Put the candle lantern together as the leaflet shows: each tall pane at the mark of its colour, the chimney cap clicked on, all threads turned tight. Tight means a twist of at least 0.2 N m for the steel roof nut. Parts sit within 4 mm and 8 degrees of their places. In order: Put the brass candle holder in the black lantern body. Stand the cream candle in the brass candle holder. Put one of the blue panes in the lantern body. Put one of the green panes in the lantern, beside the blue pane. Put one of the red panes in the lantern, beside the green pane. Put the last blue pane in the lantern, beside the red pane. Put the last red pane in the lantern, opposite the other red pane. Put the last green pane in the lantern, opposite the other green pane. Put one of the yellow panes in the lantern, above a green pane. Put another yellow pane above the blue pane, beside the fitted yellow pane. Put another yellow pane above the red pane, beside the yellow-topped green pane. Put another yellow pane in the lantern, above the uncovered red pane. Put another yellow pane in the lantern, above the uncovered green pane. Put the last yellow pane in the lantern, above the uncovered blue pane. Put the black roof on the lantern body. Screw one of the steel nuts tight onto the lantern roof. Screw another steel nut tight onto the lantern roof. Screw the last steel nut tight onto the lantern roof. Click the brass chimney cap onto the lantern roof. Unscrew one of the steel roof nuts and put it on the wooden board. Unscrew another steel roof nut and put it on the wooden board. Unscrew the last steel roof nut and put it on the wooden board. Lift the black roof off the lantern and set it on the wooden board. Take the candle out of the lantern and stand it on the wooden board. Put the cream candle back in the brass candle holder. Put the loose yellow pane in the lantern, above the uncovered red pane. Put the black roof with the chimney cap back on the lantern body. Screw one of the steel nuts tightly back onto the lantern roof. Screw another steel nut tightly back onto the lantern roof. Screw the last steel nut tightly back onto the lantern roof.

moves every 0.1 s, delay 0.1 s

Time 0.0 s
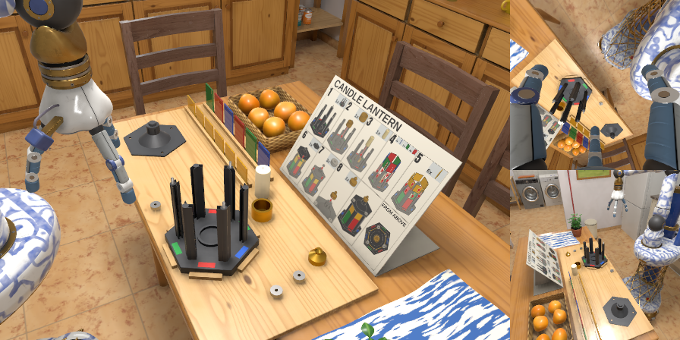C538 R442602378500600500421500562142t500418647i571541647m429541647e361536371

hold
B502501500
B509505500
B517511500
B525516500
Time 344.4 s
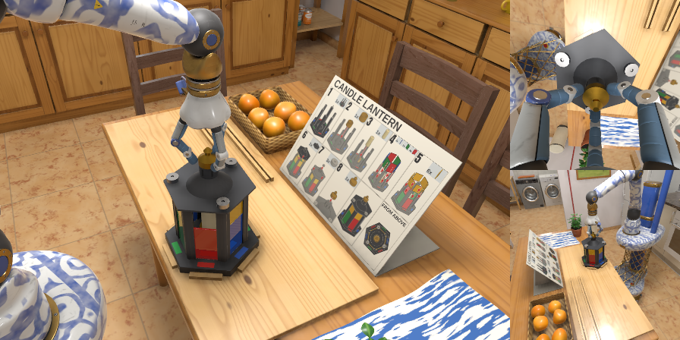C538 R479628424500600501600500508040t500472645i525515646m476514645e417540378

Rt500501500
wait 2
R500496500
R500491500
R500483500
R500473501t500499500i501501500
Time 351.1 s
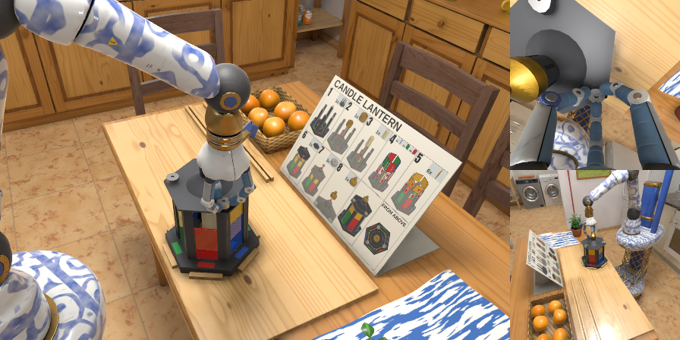C538 R487641407495599511556512418019t500484645i521504646m489510644e423541376

R503501502503445494500t500516491i472490484m517491489
R503501502503446494500t500515492i471491484m516490490
R502501503503446495500
R501501503503445495500t500516492i470489482m518490489
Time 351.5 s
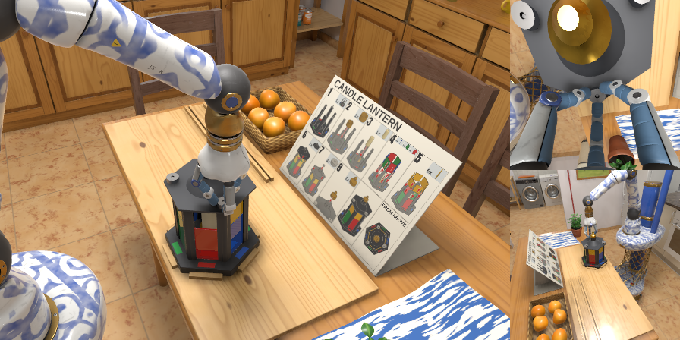C538 R487641407495599511599506488018t500485644i520505646m489510644e425540372

R501501503503445494500i469488481m519490488
R500501503504445494500t500516491
R499501503503445495500i470487480m521491487
R499501503503445495500
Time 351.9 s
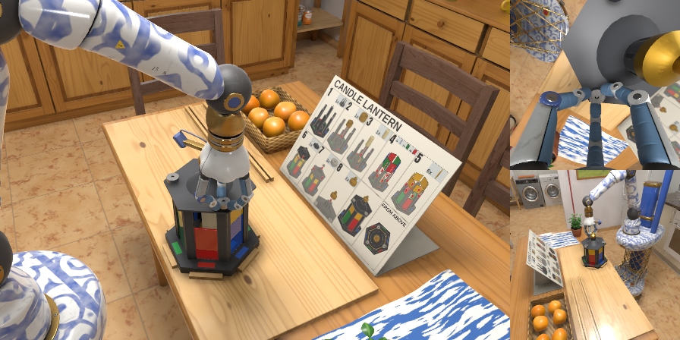C538 R488641407495599511575496566018t500485644i518507646m487509644e427540369

R499501503503445495500
R498501503503445495500t501516491i470485479m525491485
R498501503503446495500
R498501503504446495500t501517491i469484478m527491484e501500499
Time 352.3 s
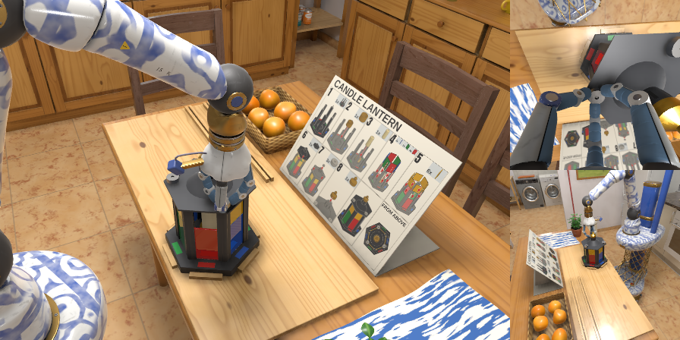C538 R488641407495599510501490599018t500486644i517508646m485508645e428539367

R497501502504445495500t501517491
R496501502503445494500t501517491i469484477
R496501502503445494500t501516491i470484478
R496502502503445495500t501513494i477488486m520492489
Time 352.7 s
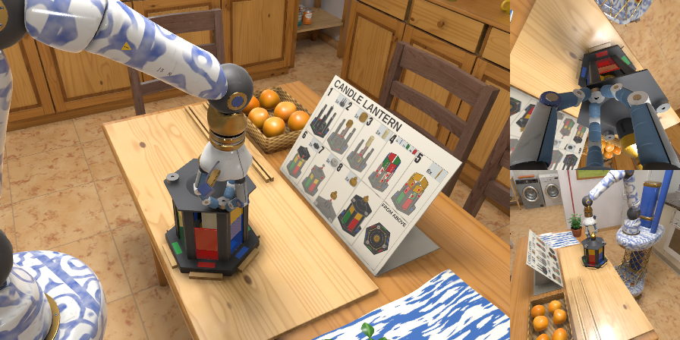C538 R488640407496599511426489567018t500485644i516509646m485508645e429539366

R496502501503445495500t500505498i492496497m508498497
R497502500503449495500t500500499i500501500m500501500
R497502500502468497500t500500499i501501500m500502500
R498501500t500500499i502501500m499503500
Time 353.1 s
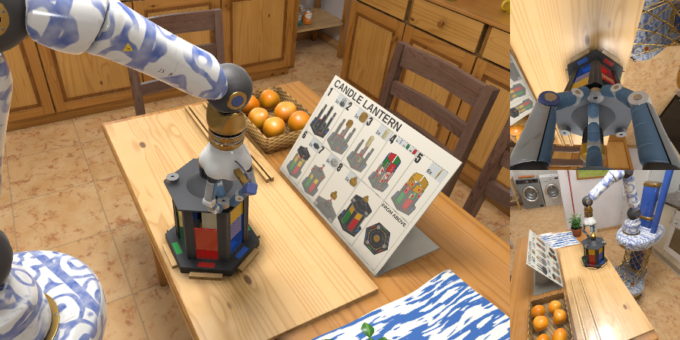C538 R488641407495599511400496496021t500482645i517509646m483507646e430539364

R498498500i502501500
R499495500500504501500t500501499
R499494500499523501500t500502499
R499494501498544502500
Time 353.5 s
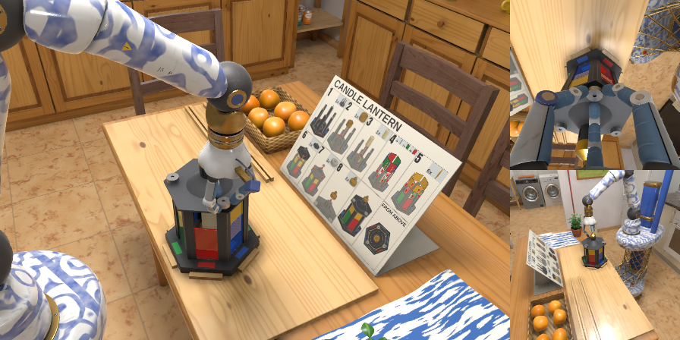C538 R488639407495599511400495499025t500481645i519510646m482509646e430539363

R499496501498552503500t500502499
R500499500498553505500t500496502i500501500m499501501
R500500500498554508500t500498501i496498499m503499499
R501500500498554509500t500496502i500500501m499501501
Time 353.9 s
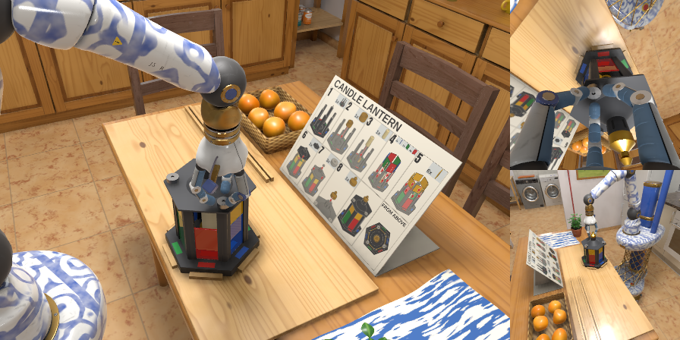C538 R487638407498599511429491570025t500481645i519511646m482510646e427538364

R501500500498553508500
R500500500497553507500i501501501
R500500500497554506500
R500500500497554505500m499501500
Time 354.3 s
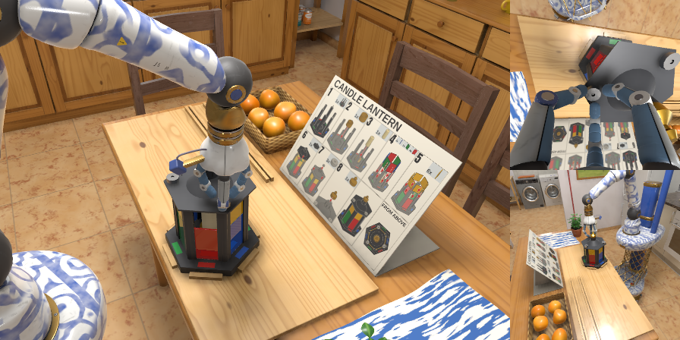C538 R487638407495599511505490599027t500478646i519510647m482510647e428539366

R500500500497553505500
R500500500497553506500
R500500500497554506500
R500500500497554505500e496500507
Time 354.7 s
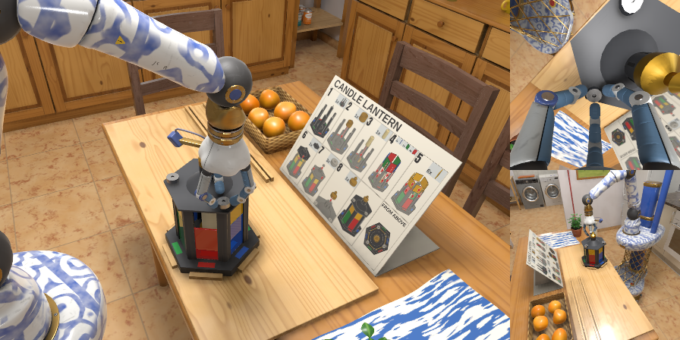C538 R487638408494599511577497564028t500478646i519511647m481511647e427539368

R500500499498554505500
R500500500498553505500
R500499500497553506500
R500499500497554506500
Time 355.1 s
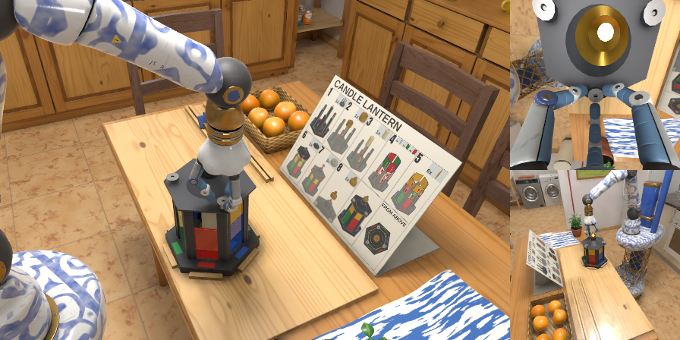C538 R487638407495599511599507488028t500478646i519511647m481511647e425539370

R500500500497554505500
R500500500497553505500
R500500500497553505500
R500500500497554505500
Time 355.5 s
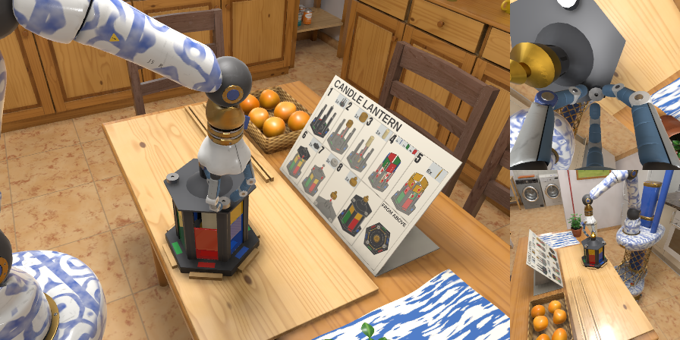C538 R487638408495599511557512419028t500478646i519511647m481511647e424540373

R500500500498554505500
R500499500498553505500e495503510
R500499499497553506500
R500500500497553506500
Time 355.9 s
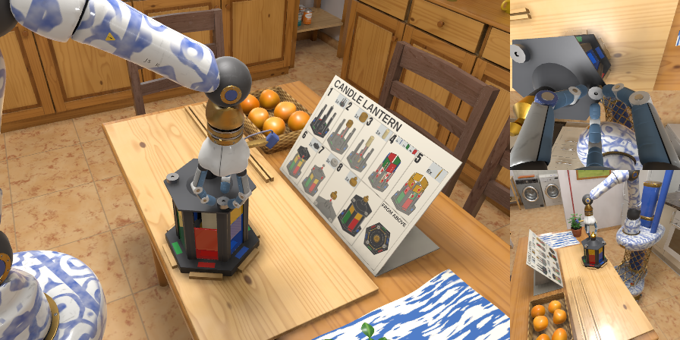C538 R487638407495599511478510403028t500478646i519511647m481511647e422541376

R500500500497554505500
R500500500497550505500
R500500500499531503500
hold
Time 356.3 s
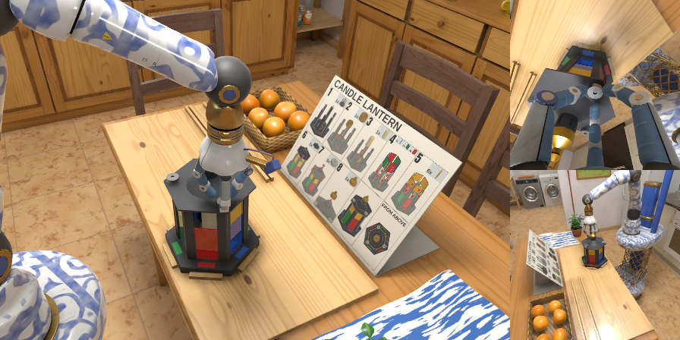C538 R487638408495599511417502444028t500478646i519511647m481511647e420542381

hold
hold
hold
R501503499
R502507499t500502500i497498500m502499500
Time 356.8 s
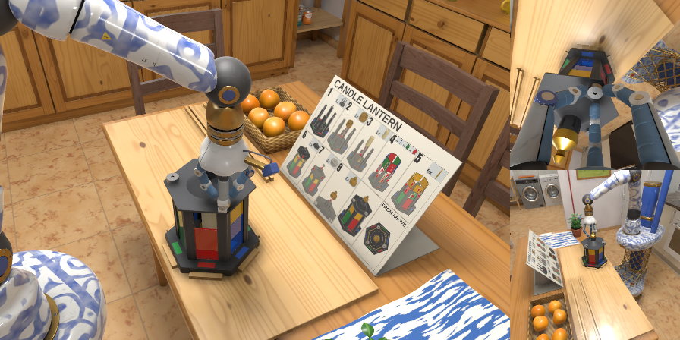C538 R487638407495599511415502447028t500478646i519511647m481511647e420542381

R501507500t500502499i496498498m504498498
R500504500t500511496i484491492m515491493
Rt500503500i499499500m499500500
R500501500500497500500t500508497i488493495m512494495
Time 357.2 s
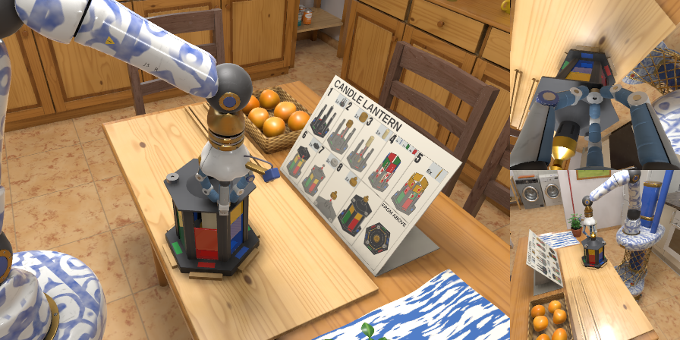C538 R488641407495599511415502447020t500481645i515508645m483509646e421543383

R500500500501478498500t500517491i477487485m524487485
R500501500502457496500t500522487i471484479m530484479
R500501500502448495500t500519489i474486481m527486482
R499500501503447494500t500518490i476488484m525487484
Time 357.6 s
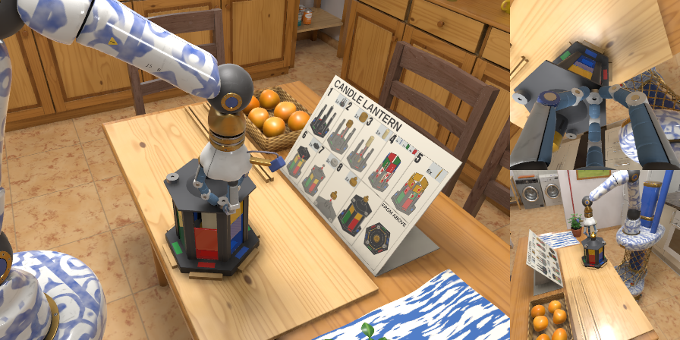C538 R488641407495599511446506416018t500482645i514507645m484509645e422542381

R499500501503446494500t500517491i477489485m524487485
R499500500503446495500i476490485
R499500500503447495500
R499500500503447495500
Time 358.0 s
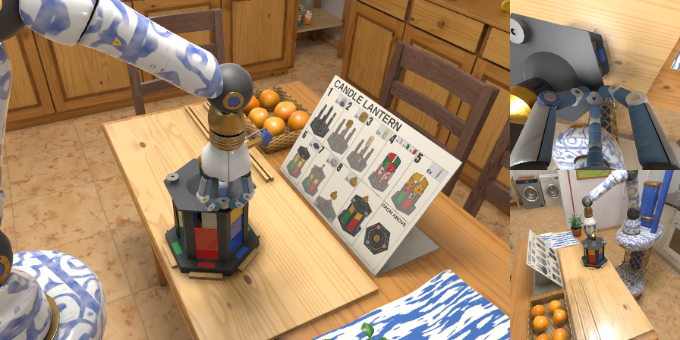C538 R488641407495599511525512404018t500482645i515506645m485509645e424541376

R499500500503447495500
R499500500503447495500
R499500499504447494500i474491484m522486486
R500500499504447495500
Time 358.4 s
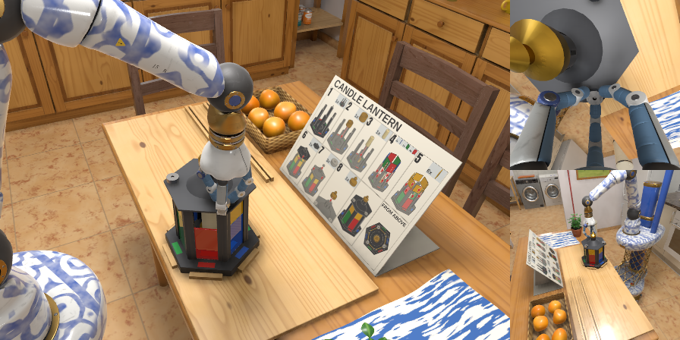C538 R488641408495599510588509453018t500482645i515506646m485509644e426540373

R500501500503446495500
R500501500503447495500m521486487
R500500499503447495500
R500500500503447495500e501500498
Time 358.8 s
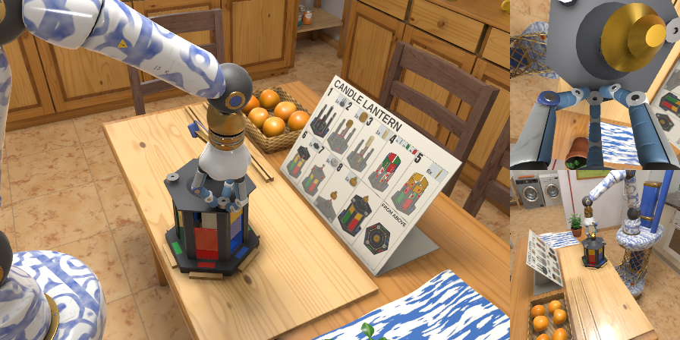C538 R488641407495599510595502532018t500483645i515507646m485509644e427540370

R500501500504447494500
R501501500504447494500
R501500500503446495500
R501500500503447495500
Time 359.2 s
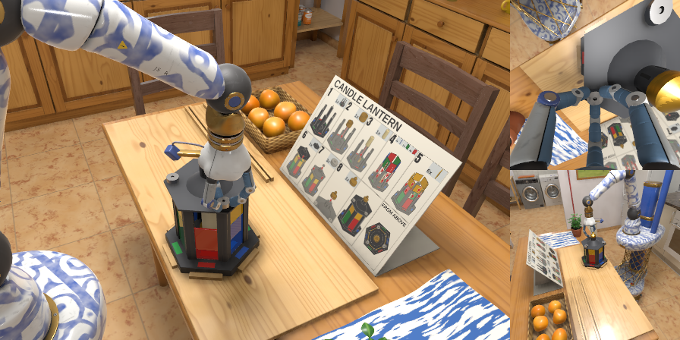C538 R487641407495599511541492591018t500483645i515507646m484509645e428539368

R501501500503447495500
R501501501503447494500
R501501501503447495500
R501500501503447495500i474490483m523486485
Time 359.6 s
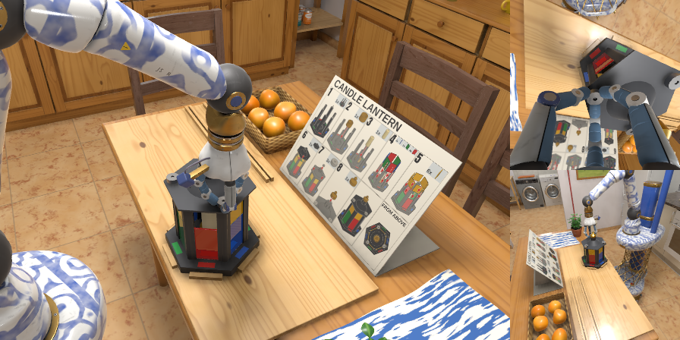C538 R488641407495599510461488591018t500483644i514508646m484509645e429539366

R501500502504447495500
R500501502504446494500t500512494i480492488m519489489
R500501502503446494500t500504498i493497497m507496497
R500500502503451495500t500499500i501500500m500501500
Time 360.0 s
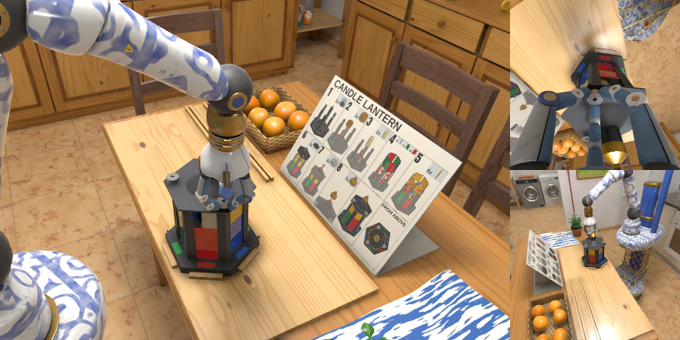C538 R488641407495599511406492533019t500483644i514508645m483509646e431539364

R500500502502470497500t500499500i501501500m499501500
R500500502501489499500t500499500i501501500m499501500
R499498501
R499495501500504500500
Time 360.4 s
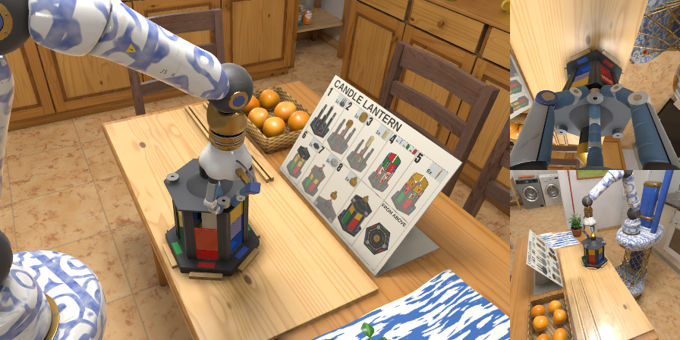C538 R488640407495599511400495496024t500480645i517509646m482510646e431539363

R499493501500524501500
R500493501499544502500t500501499
R500496500498552503500t500501499
R500499500497553505500t500498502i502501500m499501500
